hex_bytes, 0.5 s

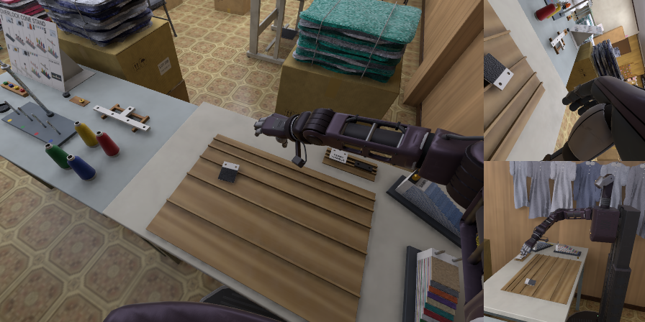R 85 488 430, 6 91 40, -89 -14 44, 74, tips 13 -5 104, 18 82 105, 4 83 106, -10 83 102, -23 82 89. Base. Head 15 54. Camera 1435, 0 81 58, 100 0 0

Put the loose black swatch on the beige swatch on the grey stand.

B6995F78A9329FB64513D800800800800800800800800800800800800800800800800800800800800
